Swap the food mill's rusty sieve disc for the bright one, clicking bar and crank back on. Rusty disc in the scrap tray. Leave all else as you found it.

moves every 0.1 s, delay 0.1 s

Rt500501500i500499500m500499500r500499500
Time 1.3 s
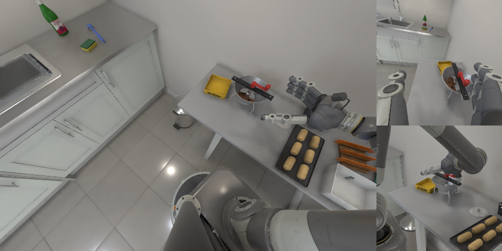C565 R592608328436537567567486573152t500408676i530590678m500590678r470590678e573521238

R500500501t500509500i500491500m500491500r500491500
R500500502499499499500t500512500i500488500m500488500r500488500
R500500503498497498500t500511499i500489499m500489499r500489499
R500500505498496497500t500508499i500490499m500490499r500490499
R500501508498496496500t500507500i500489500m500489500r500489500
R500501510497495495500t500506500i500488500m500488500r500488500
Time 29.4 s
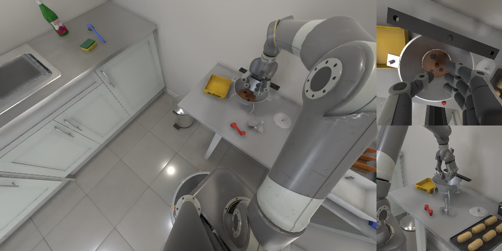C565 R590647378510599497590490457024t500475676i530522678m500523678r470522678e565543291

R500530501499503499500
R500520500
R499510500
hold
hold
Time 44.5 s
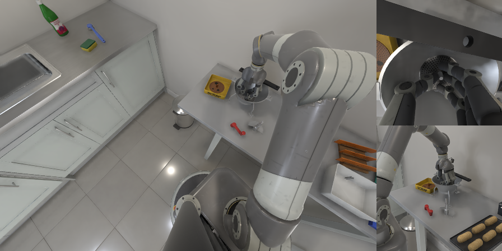C565 R589659379512599493587486454009t500487675i530506676m500519678r470504676e565548296

Rt500503499m500495498
Rt500501500m500499500
Rt500499500i500502500m500501500r500502500
Rt500497500i500503500m500503500r500503500
Rt500496499i500505500m500504499r500505500
Rt500492500i500511501m500506500r500511501
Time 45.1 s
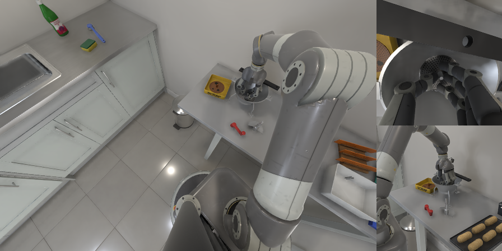C565 R589659379512599493587486454014t500485676i530508676m500522679r470506676e565548296

Ri500511501m500504500r500513501
Rm500499500
R500497499t500494500i500508501m500501500r500510501
R500491499t500486500i500513501m500508500r500514501
R500482499501498500500t500489501m500507500
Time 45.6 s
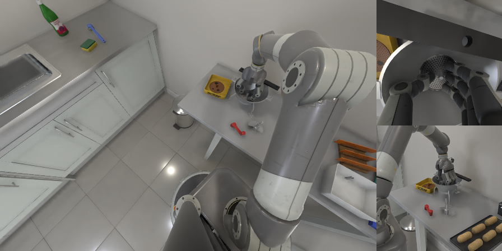C565 R589658379512599493588486454026t500476676i530521678m500525678r470521678e565547296

R500473497503494502500t500492500
R501468493506490503500t500497500
R504469487507488504500
R504473483508487504500i500501500
R505479480509486504500
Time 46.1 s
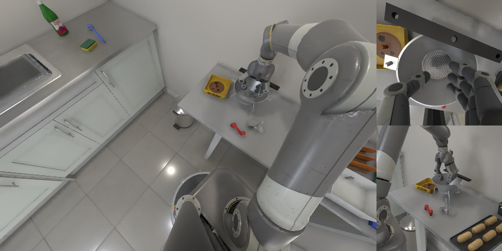C565 R590645376509600502593493465042t500466676i530531678m500531678r470531678e566538285

R505482477509486503500
R506485476509486502500
R505488476509486502500
R505491475509486502500
R506493475509486502500
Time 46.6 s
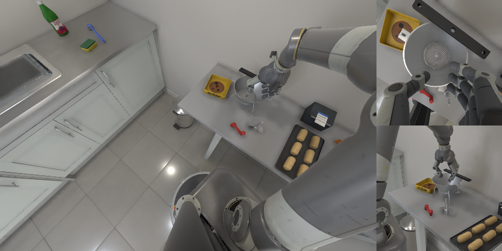C565 R593635363500597523600502494042t500466676i530531678m500532678r470531678e568524259

R506495474510486501500
R506497474510486500500
R505499474510487500500
R506501474511487499500
R506503473511487498500
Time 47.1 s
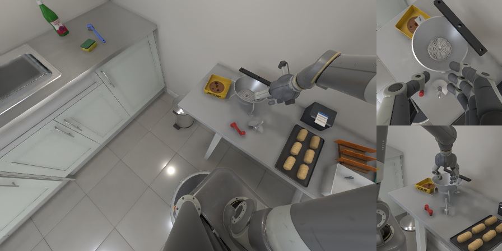C565 R595633350492592538598501518042t500466676i530532678m500532678r470531678e565520246

R506504473510488498500
R506507474510489498500
R506511475510489498500
R505517477510489497500
R505521480510490497500
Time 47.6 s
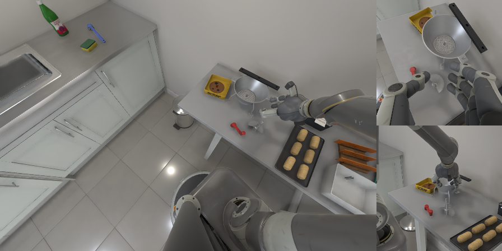C565 R599637335484582555591490541042t500466676i530532678m500532678r470531678e562519237

R503520486506494498500
R501517493
R500510498500499500500
hold
hold
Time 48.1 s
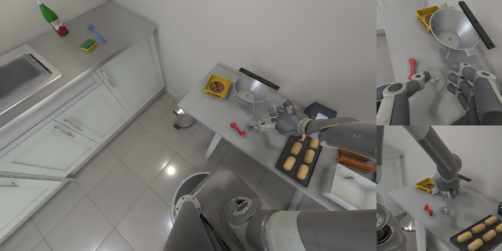C565 R600645330482578560587484546042t500466676i530532678m500532678r470531678e566519239

hold
R500506500t500504500i500496500m500496500r500496500
R500514500t500505500i500495500m500494500r500495500
R500522499t500505500i500495500r500495500
R500528499t500505500i500495500m500494500r500495500
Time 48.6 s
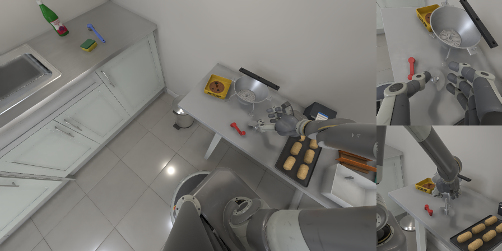C565 R600649330482578560587485547035t500470676i530528678m500528678r470528678e571521242

R500529499t500505500i500495500m500494500r500495500
R500528500t500505500i500495500m500494500r500495500
R499521500t500505500i500495500m500494500r500495500
R499513499t500505500i500495500m500494500r500495500
R500506499t500505500i500495500m500494500r500495500
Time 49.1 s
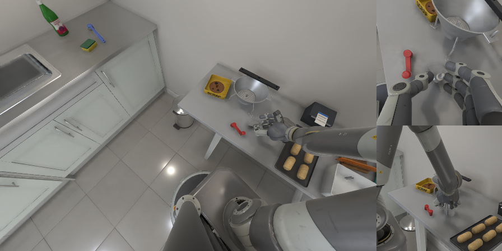C565 R600663330481578560587485547021t500476676i530522678m500520679r470521678e580524248

Rt500505500i500495500m500499499r500495500
Rt500499500i500495500r500495500
Rt500499500i500494500r500494500
Ri500494500r500494500
Ri500494500r500494500
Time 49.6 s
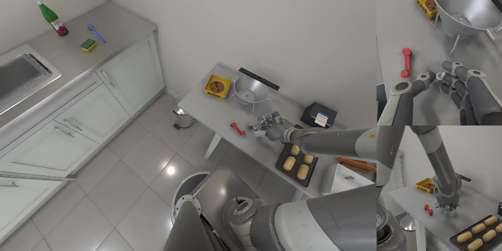C565 R600664329482578560587485547017t500478676i530513678m500518678r470513678e582525249

Ri500494500r500494500
Rt500504499i500499499m500498500r500499499
Rt500507497i500499498m500497499r500499498
Rt500509497i500499498m500496499r500499498
Rm500495498
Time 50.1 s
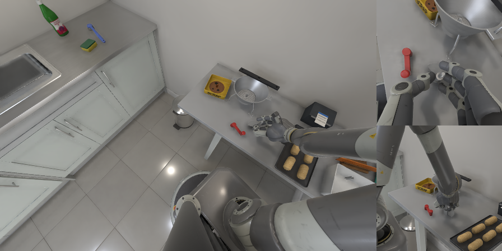C565 R600664329482578560587485547015t500480675i530508677m500518678r470508677e582525249

Ri500499500m500494498r500499500
R500498500i500499500m500493498
R500492500r500499500
R500484500i500499500m500492498
R499471500
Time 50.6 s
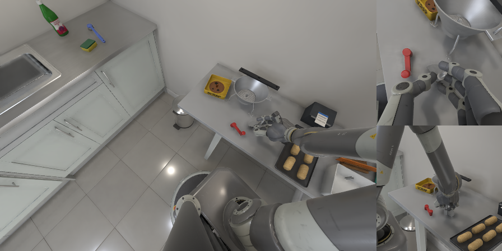C565 R600662329482578560587485547014t500482675i530507676m500519678r470506677e579524247

R499459501m500492497r500499500
R499451505
R498450511
R497452519501500500500
R495456527501500499500
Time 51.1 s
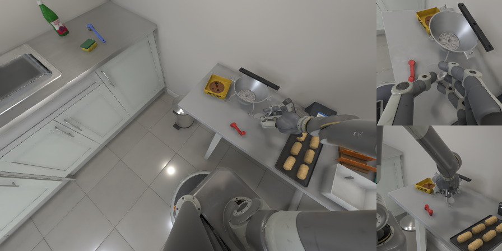C565 R599638333482578560587484546013t500482675i530506677m500519678r470506677e561518236

R493463537
R491472544
R491484549
R490494550
R490507549
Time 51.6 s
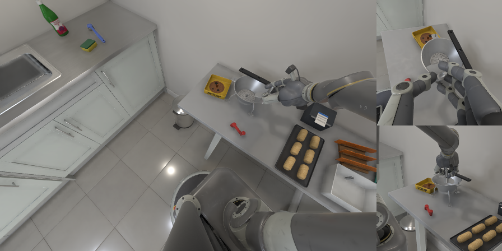C565 R595623356483578560587484546013t500482675i530506677m500519678r470506677e565520242

R491518546502501499500
R493529537
R495535525
R498530512
R500520503t500505499m500491497
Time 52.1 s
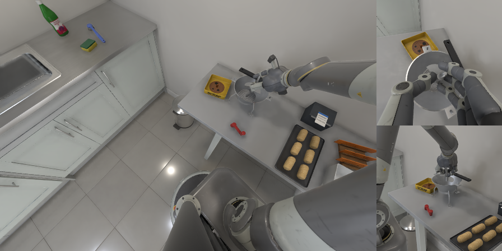C565 R590636376483578561587483546013t500482675i530506677m500519678r470506677e576526258

R500510499
hold
hold
hold
R501503499501499502500
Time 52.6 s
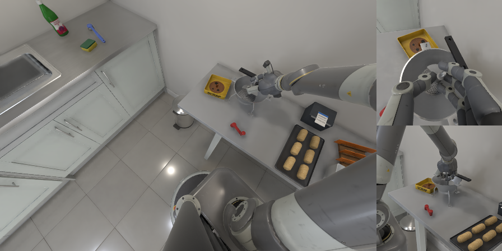C565 R590640376484577561587482546013t500482676i530506677m500519678r470506677e577527259

R501508499502499503500
R502511499
R501511499
R500511500
R500510500
